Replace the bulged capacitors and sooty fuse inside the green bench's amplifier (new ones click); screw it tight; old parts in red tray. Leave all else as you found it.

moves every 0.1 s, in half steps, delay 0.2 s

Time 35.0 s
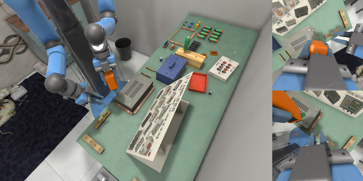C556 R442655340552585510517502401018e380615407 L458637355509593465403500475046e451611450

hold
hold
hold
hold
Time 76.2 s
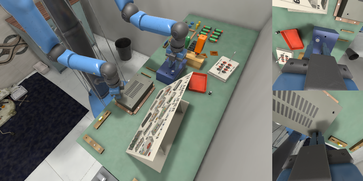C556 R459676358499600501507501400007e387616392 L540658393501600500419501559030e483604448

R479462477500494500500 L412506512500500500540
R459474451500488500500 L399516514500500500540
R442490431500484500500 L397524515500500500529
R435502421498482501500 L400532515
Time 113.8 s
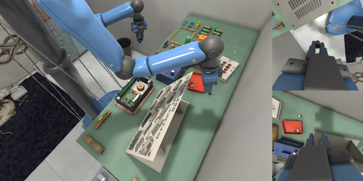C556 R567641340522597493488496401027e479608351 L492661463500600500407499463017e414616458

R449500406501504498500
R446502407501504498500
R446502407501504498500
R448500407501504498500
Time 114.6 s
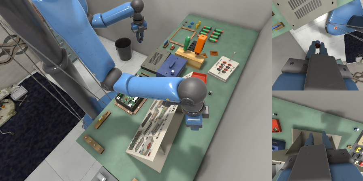C556 R544641298525597494481499402031e465612341 L492661463500600500407499463017e414616458

R450496404503508499500
R452498405503508499500
R453500403503510499500
R454506404502512496500
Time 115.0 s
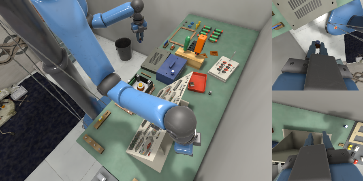C556 R533641277526596495475502403034e464611334 L492661463500600500407499463017e414616458

R456512405502512496500
R458522405500512496500
R463536410498512495500
R470558422496510494500
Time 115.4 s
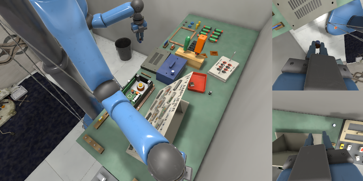C556 R523643256528596495468505406034e463608324 L492661463500600500407499463017e414616458

R479576435493510492500
R490590451491508491500
R496598465491506491500
R502598477491506491500
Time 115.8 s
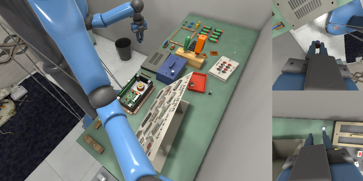C556 R517657240533594490461504408034e461606317 L492661463500600500407499463017e414616458

R505592485489506490500
R504570491
R504544495495502496500
R503520499
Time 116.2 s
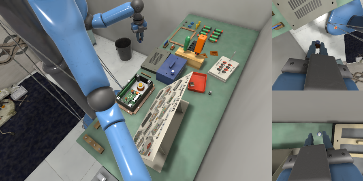C556 R517677235538591483457501410034e461605315 L493661463500600500407499463017e414616458

R501508503498500499500
hold
hold
hold
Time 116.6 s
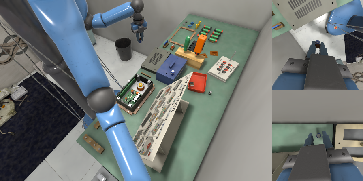C556 R518681234539590481457500410034e461605314 L492661463500600500407499463017e414616458

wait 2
R501510498
R499522497
R498528499
R498530499
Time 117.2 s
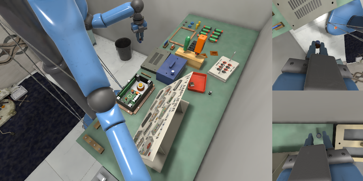C556 R518682234539590481457500410034e461604313 L492661463500600500407499463017e414616458

R500528500
R500522500
R500510500
hold
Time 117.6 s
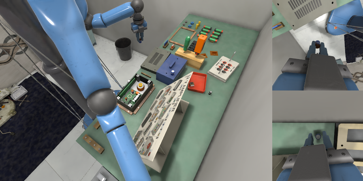C556 R518689234539590481457500410034e463602310 L492661463500600500407499463017e414616458

hold
R499500502500502500465
hold
R500500500
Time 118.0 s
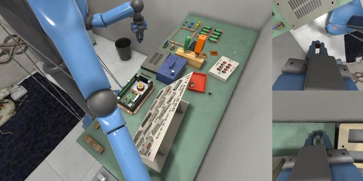C556 R518690234539590481456500410034e463602310 L492661463500600500407499463017e414616458

hold
hold
hold
hold
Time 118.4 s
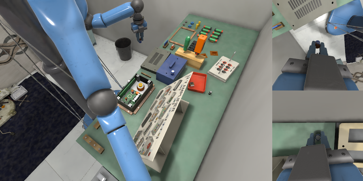C556 R518690234539590481456500410019e463602310 L492661463500600500407499463017e414616458

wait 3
R500488500
R500472500
R499456502500498500500
R495444502500496500500
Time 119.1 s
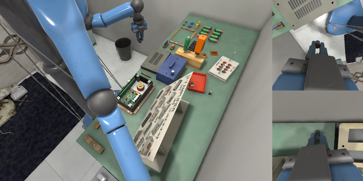C556 R518689234539590481456500410018e463602310 L493661463500600500407499463017e414616458

R478448510501490498500
R458460520503480499500
R442472530503470499500
R433478535503466499500
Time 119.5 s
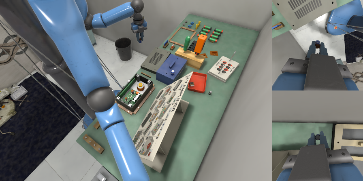C556 R516678235540590482460500409018e459606315 L493661463499600500407499463017e414616458

R429480540503466499500
R430480542503464499500
R431482543500464500500
R432482546500464500500
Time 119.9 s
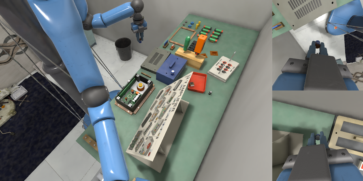C556 R502673242544590494482502402018e452610321 L492661463500600500407499463017e414616458

R432482548500464500500
R431482549500464500500
R431482549500466500500
R436482547497468501500
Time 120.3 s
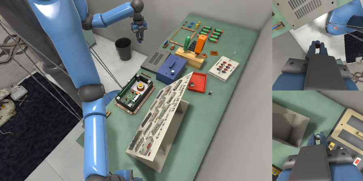C556 R487669252544590505509501400018e446612328 L493661463500600500407499463017e414616458

R450486536497474501500
R467492524500482500500
R486498511
R496500503
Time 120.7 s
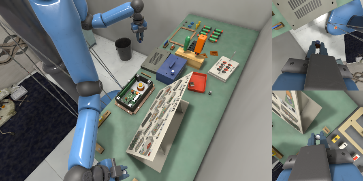C556 R473665262542590514532500405018e443614334 L492661463500600500407499463017e414616458

hold
hold
hold
B500501496
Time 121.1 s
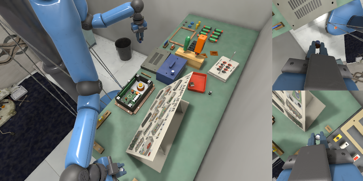C556 R472664263541590516535500406018e442614334 L493661463500600500407499463017e414616458

B500502489
B501504481
B501505473
B502507466
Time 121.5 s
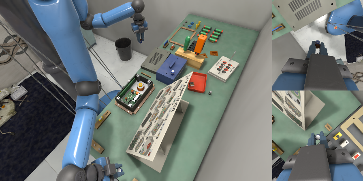C556 R468664263542590515533500406018e441614334 L494661461500600500406499465017e415616458

B502508459
B502509452
B503510446
B503511440
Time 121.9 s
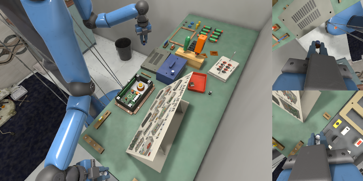C556 R453664260543590510523500403018e435614334 L500661455499600500403499476017e421616460

B503512435
B504513431
B504514427
B504515423
